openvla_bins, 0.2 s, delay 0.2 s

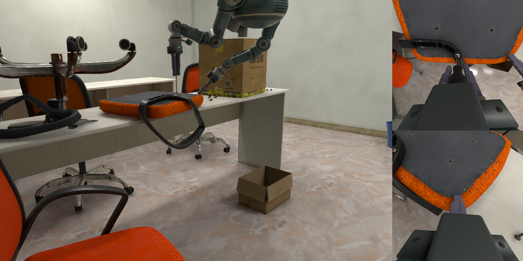R 20 -221 1812, -70 70 17, -2 -26 97, 0. L -101 -294 1591, 2 97 25, 42 -24 88, 30. Camera 1075, -1 -97 -25

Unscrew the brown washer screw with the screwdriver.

128 128 128 128 128 128 0 127 128 129 127 42 105 1
